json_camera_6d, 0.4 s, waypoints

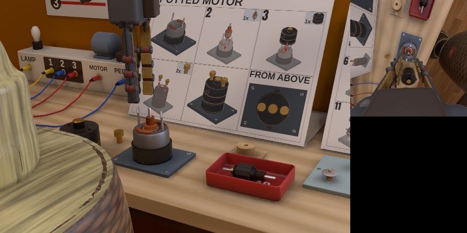R -68 -52 893, 5 93 36, -23 36 -90, 37. Camera 411, -5 -93 -36
{"arm": {"position": [-0.068, -0.052, 0.893], "rotation": [0.972, 0.038, -0.232, -0.229, 0.362, -0.904], "gripper": 0.037}}

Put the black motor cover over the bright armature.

{"arm": {"position": [-0.161, -0.055, 0.922], "rotation": [0.855, -0.219, 0.470, 0.516, 0.274, -0.811], "gripper": 0.090}}
